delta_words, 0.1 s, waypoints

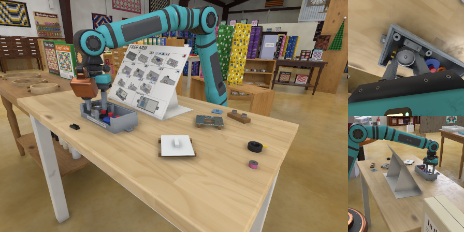R -281 233 666, 0 100 0, 100 0 1, 46. Base. Camera 277, 1 36 93, 100 -4 0

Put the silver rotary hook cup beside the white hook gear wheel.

R right 1 down 1 tipaway 0 open 10 B500500500
